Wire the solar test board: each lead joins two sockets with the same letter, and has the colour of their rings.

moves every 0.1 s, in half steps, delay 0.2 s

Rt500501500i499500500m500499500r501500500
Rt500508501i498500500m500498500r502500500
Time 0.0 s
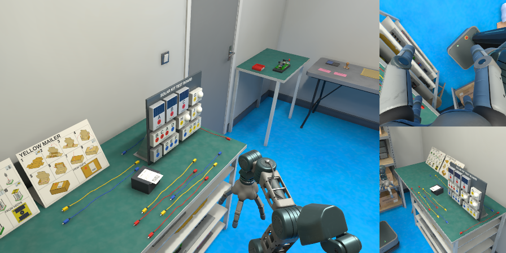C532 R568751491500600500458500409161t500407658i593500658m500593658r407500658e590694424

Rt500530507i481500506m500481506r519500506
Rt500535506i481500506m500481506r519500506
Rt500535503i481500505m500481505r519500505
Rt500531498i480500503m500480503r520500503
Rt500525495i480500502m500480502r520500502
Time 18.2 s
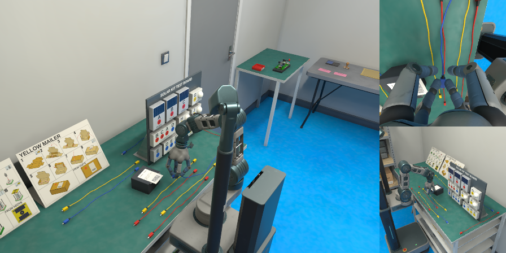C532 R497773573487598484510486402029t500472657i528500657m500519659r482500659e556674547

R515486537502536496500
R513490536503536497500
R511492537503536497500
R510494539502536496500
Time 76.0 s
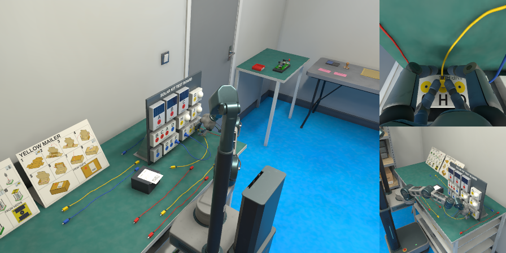C532 R530785695451581532413459472028t500471658i529500658m500518658r481500658e565719608

R490496502506500507500
R488494502507498509500
R488492504509498510500m500497499r506500498
R486490503509500510500m500495499r508500498
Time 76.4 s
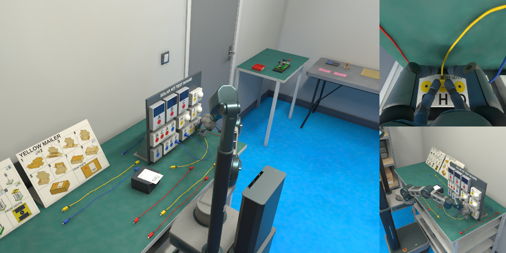C532 R530785695449579534414457472028t500471658i529500658m500517658r481500658e566718607

R490494502508500512500m500493499r512500496
Rm500490497r514500494
R493498501m500487495r516500493
R491500501m500485493r516500492
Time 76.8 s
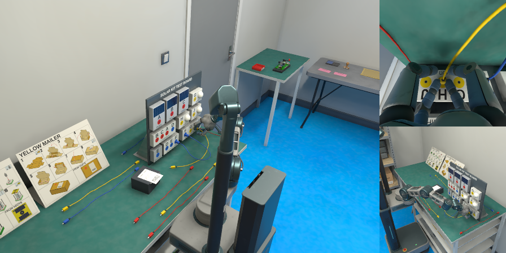C532 R529783695443573538418452469030t500471658i529500658m500520660r482500659e569718606

R493502501
R492504503
R492504503m500495497r501500499
Rm500493496r502500498
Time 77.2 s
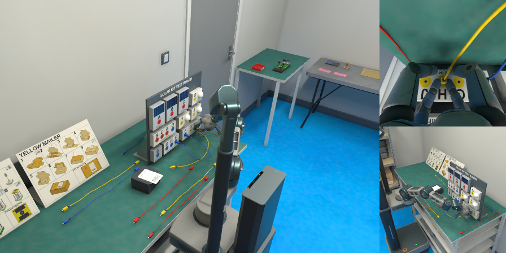C532 R529783695443573538418452469030t500471658i529500658m500520660r483500658e569718606

Rm500491495r503500497
Rm500488494r505500497
R493502501m500485492r507500496
R493502501m500483492r509500497
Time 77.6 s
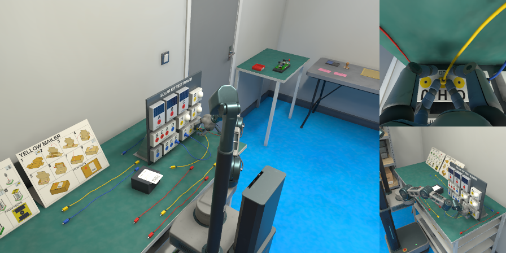C532 R529783696443573538418452469030t500471658i529500658m500520659r482500658e569718606

Rm500493496r501500498
Rm500498497r497500498
Rm500504498r493500499
Rm500507500r491500500
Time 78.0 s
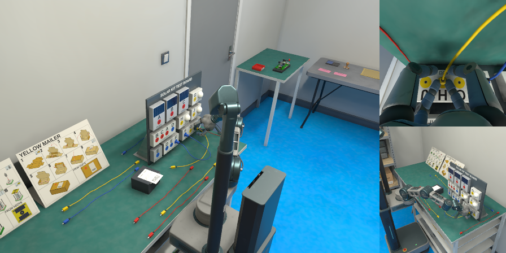C532 R529784696443573538418452469029t500471658i529500658m500519658r481500657e569718606

Rm500510501r492500501
Rm500505502r494500503
Rm500502503r499500503
Rm500495501r506500501
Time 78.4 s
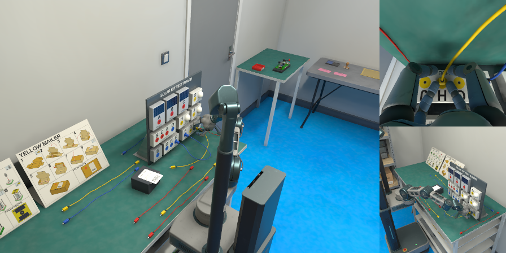C532 R528784696443573538418452469035t500471658i529500658m500525657r475500656e568718606

Rm500493501r508500501
Rm500493501r508500501
Rm500497501r505500501
Rm500501500r501500499
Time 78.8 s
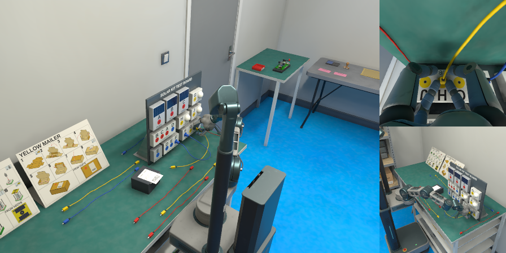C532 R528783696443573538418452468031t500471658i529500658m500521659r480500658e569718606

Rm500503499r497500499
R498502499502500501500m500508499r492500499
R502496494507502509500e520500489
R510488491511504520500m500507499r493500499
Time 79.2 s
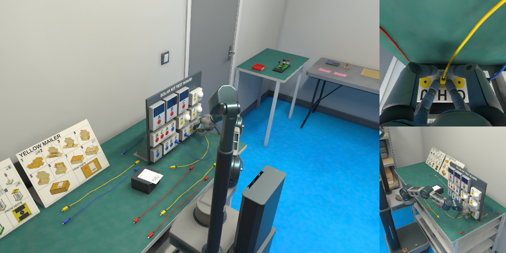C532 R528784696443573538418452468032t500471658i529500658m500522659r479500658e569718606

R515484489515506526500m500506500
R515488489516504524500m500499500r500500499
R510492491511502515500m500496500r503500501
R506496496503502508500r503500501
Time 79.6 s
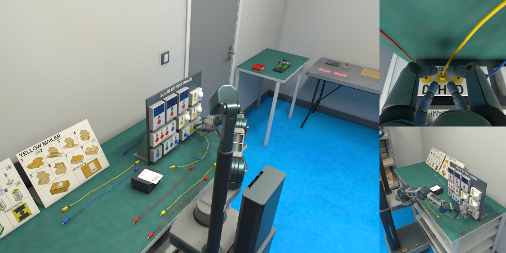C532 R530781694435561546424444466039t500471658i529500658m500529658r472500657e574718603

hold
Rr501500500
hold
hold
R500502500
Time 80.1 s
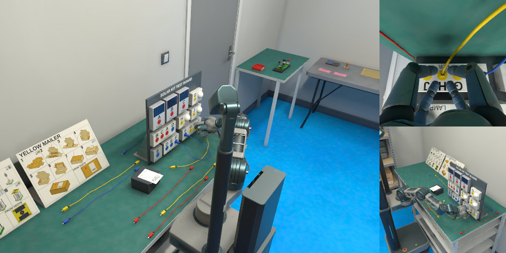C532 R531780694432556548427441465035t500471658i529500658m500525658r475500658e577718601

R501504498
hold
hold
hold
R498500499t500511500i491500500m500491500r509500500
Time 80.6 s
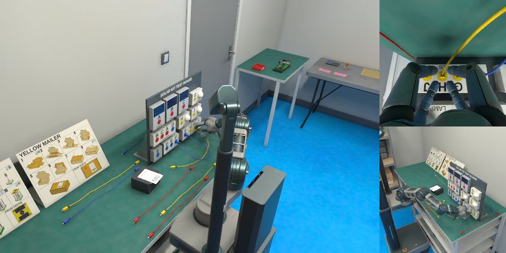C532 R531781693432556548427441465035t500471658i529500658m500525658r475500658e577718601

Rt500514500i492500501
Rt500512500i492500501
Rt500506499i492500500
Rt500504499i492500500
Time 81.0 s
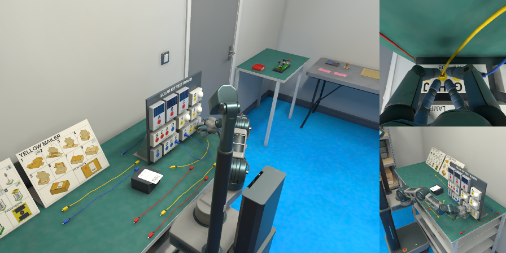C532 R531781693432556548427441465017t500482658i522500659m500518658r482500658e577718601

Rt500505499i491500499
Rt500505498i491500498
Rt500505498i489500497
Rt500505497i487500495
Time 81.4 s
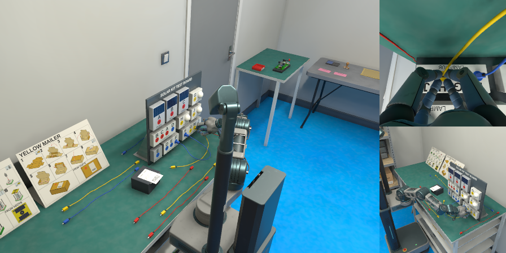C532 R531781693432556548427441465011t500486658i515500660m500516658r484500658e577718601

Ri485500494
Rt500504497i483500491
Rt500503497i483500491
hold
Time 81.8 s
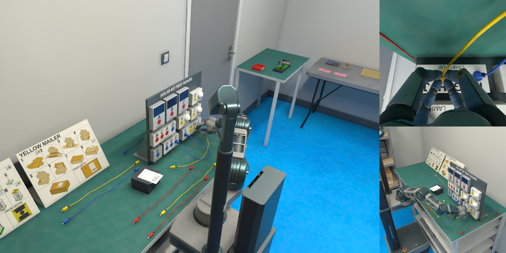C532 R531781693432556548427441465010t500487657i513500660m500516658r484500658e577718601

hold
R498498504
R498496506
R495496507
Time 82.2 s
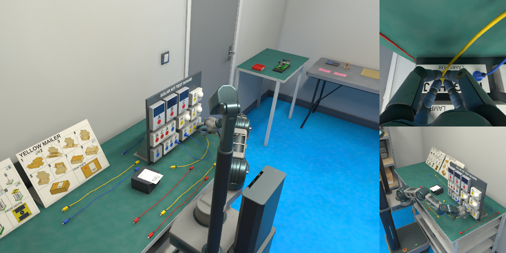C532 R531781693432556548427441465011t500486656i512500659m500516658r484500658e577718601

R493498506
R491498505
R491498507
hold
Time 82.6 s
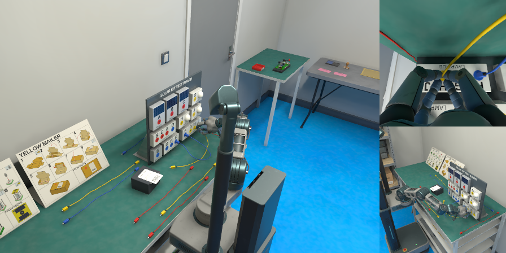C532 R531780694432556548427441466011t500486656i512500659m500516658r484500658e577718601

Rt500501502i496500498
Ri494500496
R490500504t500502503i492500495
Rt500504501i488500494
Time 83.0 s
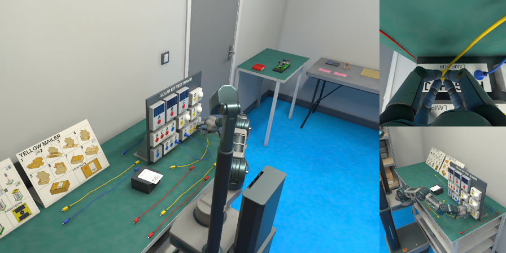C532 R531780694433556548427441466012t500485658i514500660m500516658r484500658e577718602

Rt500505498i485500492
R490500502t500507495i484500492
R488502502
R485500505
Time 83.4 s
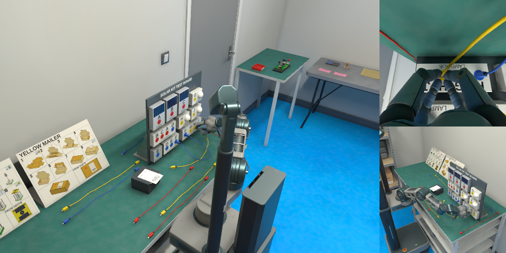C532 R530780694432556548427441466012t500485660i512500658m500516658r484500658e577718602

R482500508t500503497i497500500
R481500509t500504496i496500499r500500499
R478500510t500506495i494500499
Rt500508494i491500497
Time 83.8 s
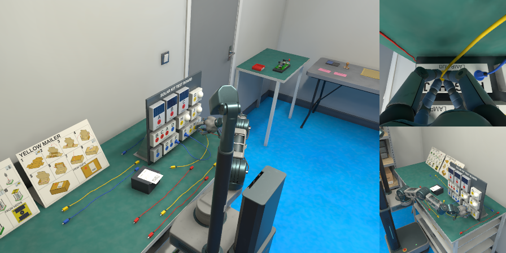C532 R530780694433556548427441466013t500484658i512500658m500516658r484500658e576718602

Rt500510495i488500496
Rt500511496i487500495
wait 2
Rt500502501i496500497
Ri495500496
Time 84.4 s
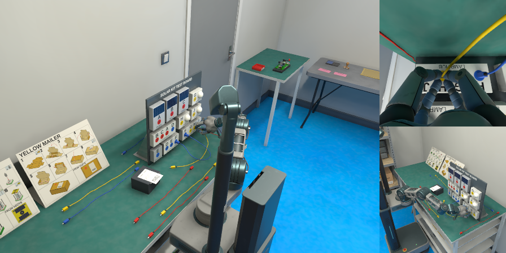C532 R530781694433557547427441466012t500485657i512500659m500516658r484500657e576718602

R489498506t500504500i494500496
R495496502t500506498i490500494
R502496496t500507496i486500493
R507498494t500508494i485500493
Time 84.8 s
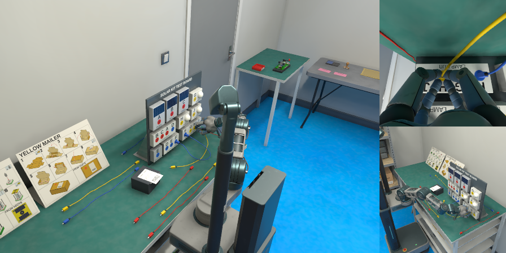C532 R530781695433557548427441466012t500485659i513500658m500516658r484500657e576718602

R507498494
R509496495
hold
hold
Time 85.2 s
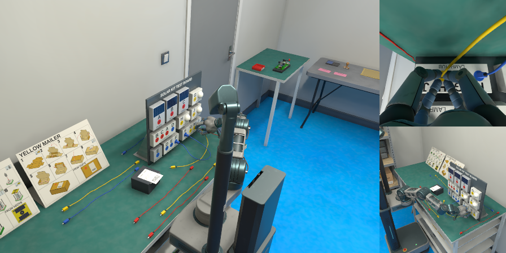C532 R530781694432556548427441465012t500485658i511500658m500516658r484500657e576718602

Rt500489497i508500500m500508499r492500499
hold
Rt500490497m500508499r493500499
Rt500489501i508500500m500510501r491500501
Rt500495502i508500499
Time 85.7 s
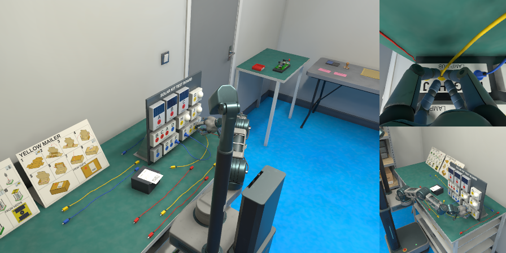C532 R530780694432556548427441465025t500477655i515500658m500521657r479500656e577718602

R496500498t500499502i508500499m500505500
R498500499t500503502i506500500m500502500
hold
hold
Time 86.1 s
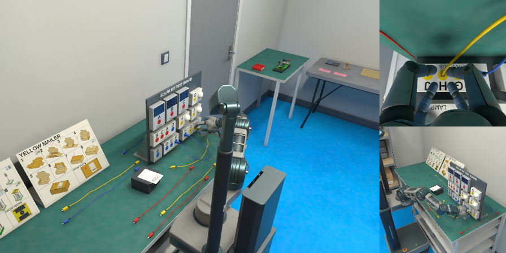C532 R531780694432556548427441465042t500469656i524500657m500530658r471500657e577718601

hold
Ri501500500
hold
R502496496
R511482483499498497500
R520468463496496494500
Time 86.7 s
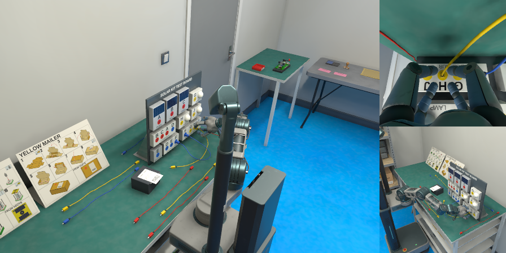C532 R531780694432556548427441465040t500472658i528500658m500530658r470500657e577718601

R515468433491492485500
R503478410486488477500
R487492401483484473500
R477504404482482471500
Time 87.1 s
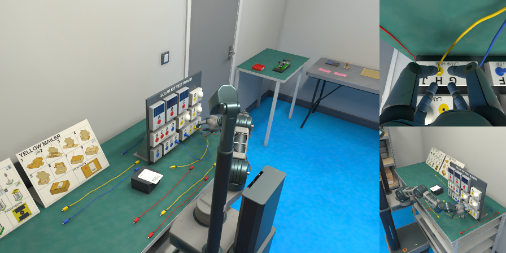C532 R534776686434561544425444465040t500472658i528500658m500530658r470500657e579710596

R470512407483482469500
R463516407483480469500e462458456
R460518405485478470500e461464460
R454518407486478470500e455466462
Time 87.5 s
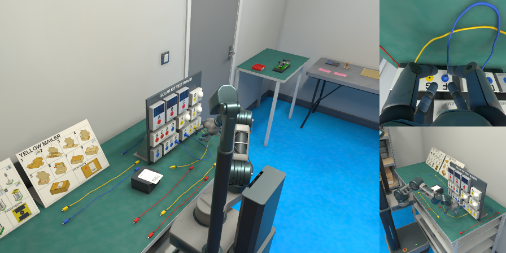C532 R530776666444577530419455462040t500472658i528500658m500530658r470500657e574696585

R446516410489476469500e452472465
R439512412491474470500
R436502419492474473500
R433496426494474474500
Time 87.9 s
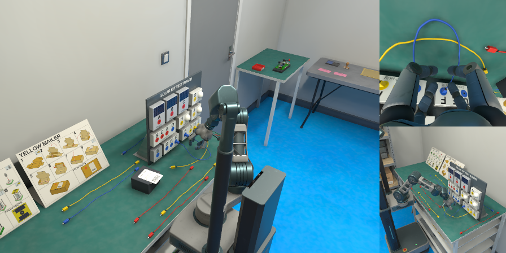C532 R521780646458590514418469452040t500472658i528500658m500530658r470500657e565689577

R434490435495474472500
R439486440495474470500
R443490446497474471500
R447496450499474471500
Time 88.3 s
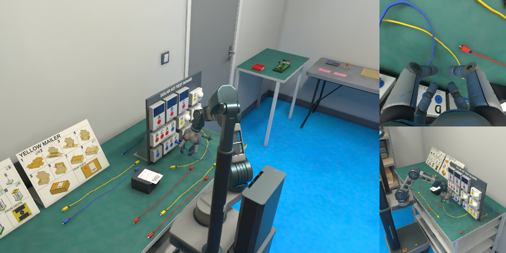C532 R508780630475597504423483438040t500472658i528500658m500530658r470500657e554684571

R456508455500472474500
R463520465502470479500
R477530477501474487500
R488530488500478494500
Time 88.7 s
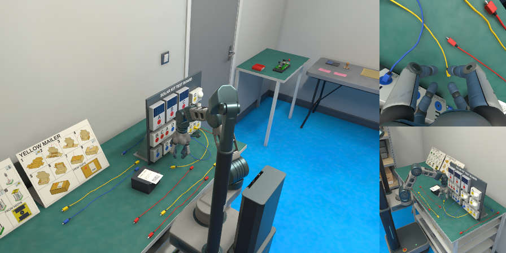C532 R498779619495600500435496424040t500472658i528500658m500530658r470500657e542683568

R497520497
R498508499501494498500
hold
hold
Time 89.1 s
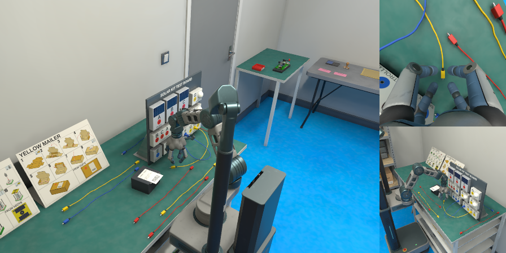C532 R495784616501600500447501415040t500472658i528500658m500530658r470500657e537684569

hold
R502526501
R502548501500498500500
R502552501
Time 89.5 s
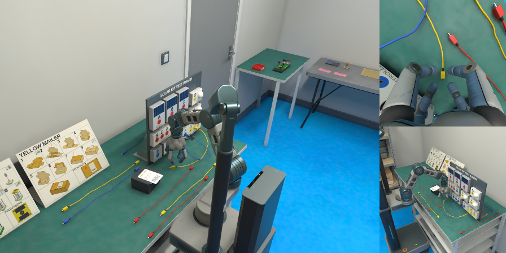C532 R495785616502600500448501415040t500472658i528500658m500530658r470500657e536684569

R500540500
R501528498e498514504
R501518498
R500506500
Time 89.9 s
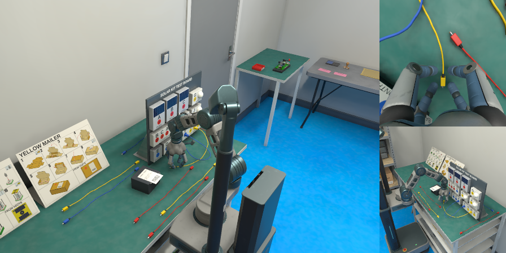C532 R495794616502600500449501414040t500472658i528500658m500530658r470500657e534687572

hold
hold
R500496500
hold
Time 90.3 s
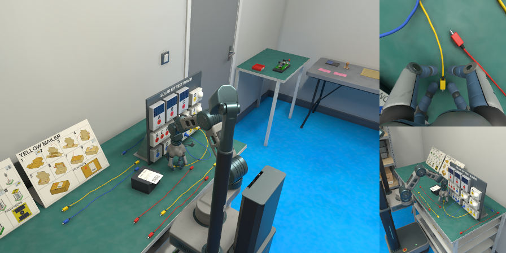C532 R495796616502600500449501414040t500472658i528500658m500530658r470500657e533689573

hold
hold
Rm500493501r507500501
hold
Rm500492501r507500501
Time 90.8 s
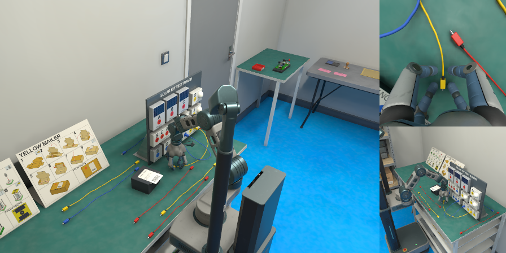C532 R495796616502600500449501414040t500472658i528500658m500530658r470500657e534689572

Rm500491499r509500500
Rm500492499r508500499
Rm500493499r507500499
Rm500490497r510500497
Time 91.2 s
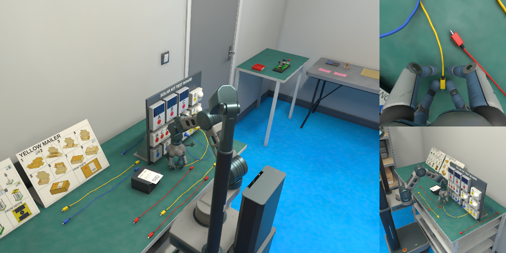C532 R495796616502600500449501414031t500472658i528500658m500522659r478500659e534689572

Rm500487496r513500496
Rm500485494r514500494
Rm500483492r517500492
Rm500484492
hold
R500498500
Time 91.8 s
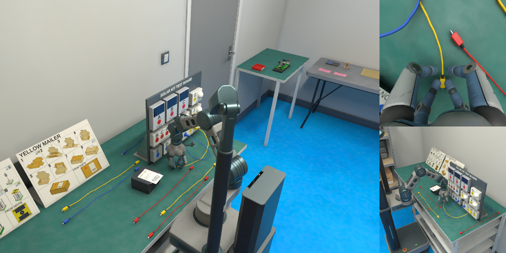C532 R495796616502600500449501414028t500472658i528500658m500518659r481500659e534689572

R504484500499498502500
R508466497
R519446491501502503500
R530432486500506504500
R549430475498516506500
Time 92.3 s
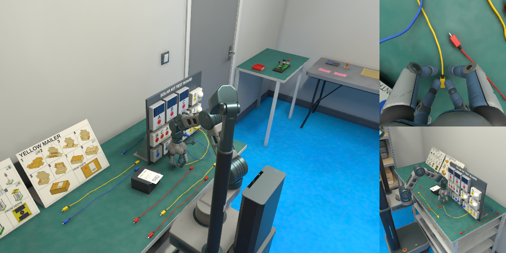C532 R496791615501600500449500414028t500472658i528500658m500518659r481500659e536687571

R568438468498526506500
R579452462498532504500
R583462461498536504500
R588472465498536499500
